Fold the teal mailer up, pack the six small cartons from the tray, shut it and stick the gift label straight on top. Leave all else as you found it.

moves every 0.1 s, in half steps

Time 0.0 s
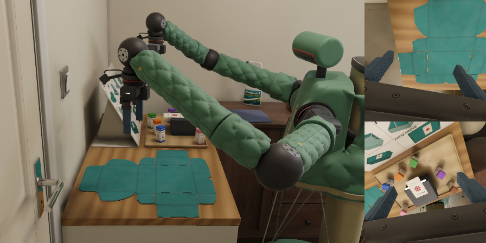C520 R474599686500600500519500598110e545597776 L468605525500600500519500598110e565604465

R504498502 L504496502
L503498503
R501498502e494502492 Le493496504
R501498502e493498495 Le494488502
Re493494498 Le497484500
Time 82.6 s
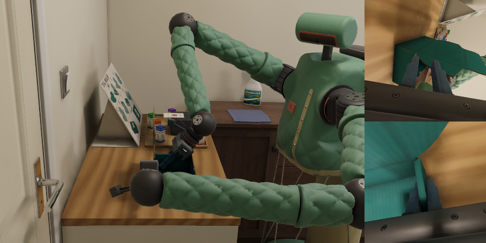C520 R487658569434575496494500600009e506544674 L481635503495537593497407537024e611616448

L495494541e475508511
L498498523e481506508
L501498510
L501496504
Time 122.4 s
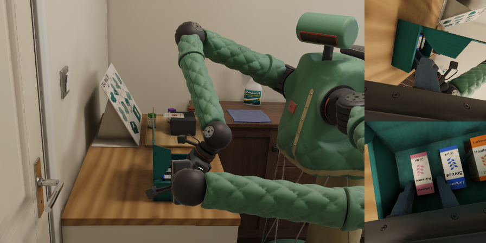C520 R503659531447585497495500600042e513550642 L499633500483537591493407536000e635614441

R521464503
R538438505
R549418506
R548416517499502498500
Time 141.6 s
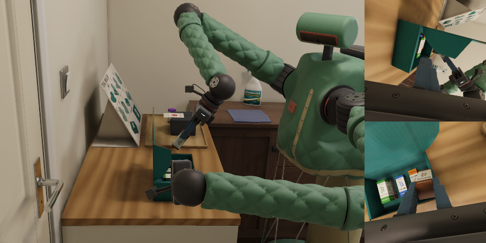C520 R505627563442582501507503600028e511535678 L499633500483537591493407536000e635614441

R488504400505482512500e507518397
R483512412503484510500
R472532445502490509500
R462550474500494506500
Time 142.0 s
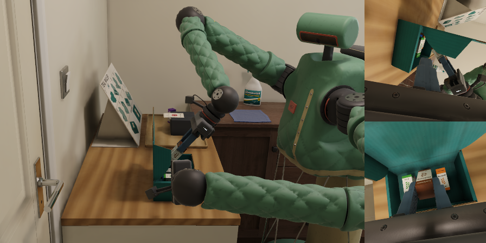C520 R502631544436577498496499600028e512538660 L499633500483537591493407536000e635614441

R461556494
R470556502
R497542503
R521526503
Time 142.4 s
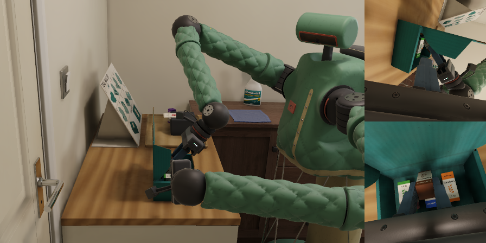C520 R496643543436577497495500600028e509546657 L499633500483537591493407536000e635614441

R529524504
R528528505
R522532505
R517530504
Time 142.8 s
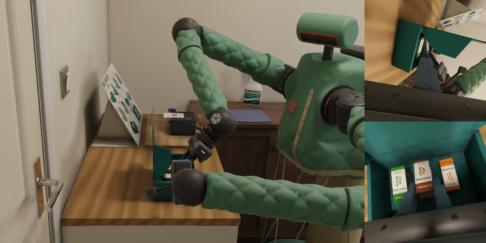C520 R501648543435576496495500600028e509548654 L499633500483537591493407536000e635614441

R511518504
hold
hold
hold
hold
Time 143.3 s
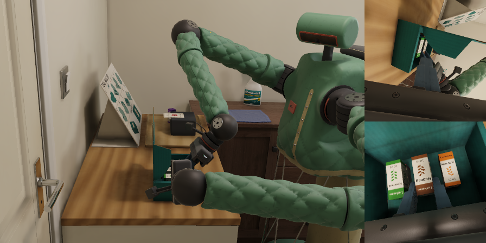C520 R503652543436577496495500600028e509550653 L499633500483537591493407536000e635614441

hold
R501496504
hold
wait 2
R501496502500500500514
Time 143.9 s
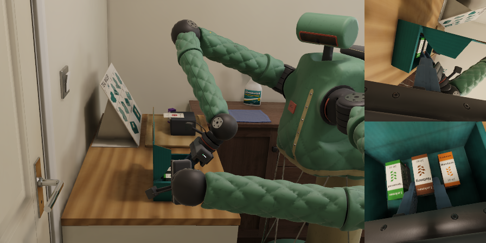C520 R503652544436577496495500600028e509550654 L499633500483537591493407536000e635614441

hold
hold
hold
R510488502
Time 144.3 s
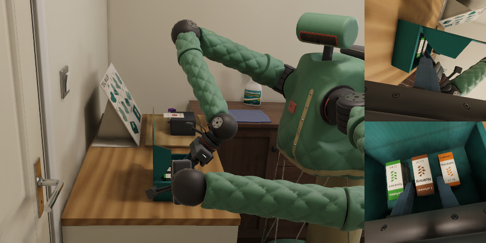C520 R503652544436577497495500600042e509550654 L499633500483537591493407536000e635614441

R527468504
R542448509
R553436516499502498500e517464501
R542440538499508496500e510468521
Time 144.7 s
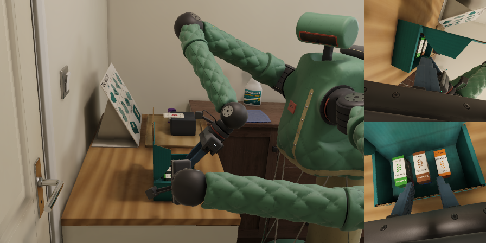C520 R512641546436577497496501600042e512543655 L499633500483537591493407536000e635614441

R520460567496514493500e493486551
R499482592494516490500e479502578
R490492606494520487500e477508593
R488494613493522485500e479512602
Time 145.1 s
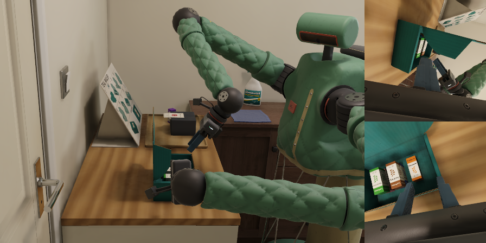C520 R512637566443582501509505599042e509539672 L499633500483537591493407536000e635614441

R488494610494520487500e483514601
R488492610494520487500e487516605
R488494610494522487500e491518610
R487494611494522487500e496520610
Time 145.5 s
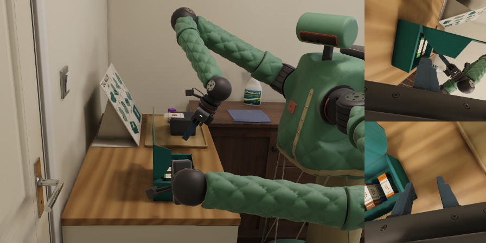C520 R509636589452587505525508597042e507541697 L499633500483537591493407536000e635614441

R487494611494522487500e502522614
R487494611494522487500e508524614
R488494610494520487500e513526615
R487494608494520487500e519528615
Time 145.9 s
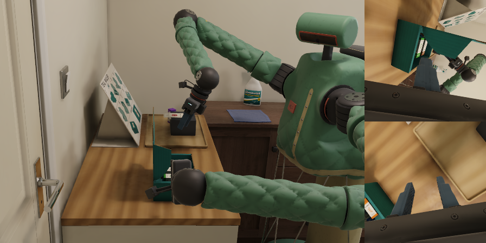C520 R505635613462592507540510591042e510544725 L499633500483537591493407536000e635614441

R488494607494520487500e526530611
R488494610494522487500e533534613
R488492607494522487500e536536608
R488492607494520487500e542538609
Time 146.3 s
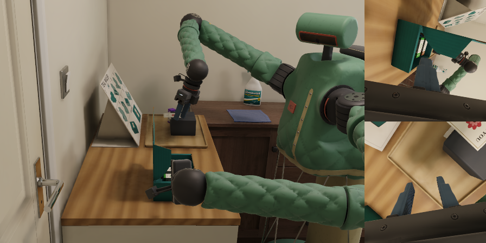C520 R502634636472596508555509583042e518551752 L499633500483537591493407536000e635614441

R488492607494520487500e548540606
R488494607494520487500e551544598
R488494607494522487500e556546594
R487492608494522487500e560548593
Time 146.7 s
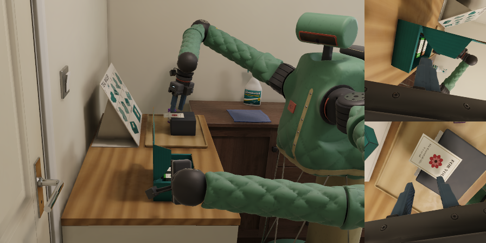C520 R499633660483598506568507573042e531560777 L499633500483537591493407536000e635614441

R488492607494520487500e561548582
R488492607494520487500e563550578
R488494604494520487500e561548566
R487496603494520487500e560546559
